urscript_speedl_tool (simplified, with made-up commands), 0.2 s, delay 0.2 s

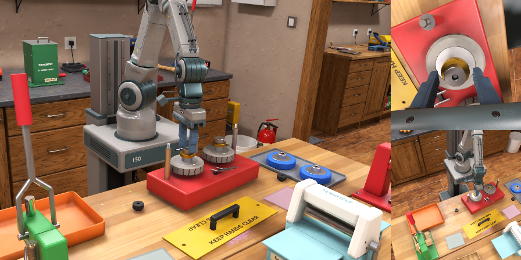R 6 452 1141, 0 100 -1, -50 1 87, 47. Base. Camera 599, 2 33 94, 100 -7 0

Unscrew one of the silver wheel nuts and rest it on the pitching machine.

speedl(in_tool([0.001, 0.002, 0.003, 0.00, 0.00, 0.00]), a=5)
rq_move(145)
set_base([0.000, 0.000, 0.00])
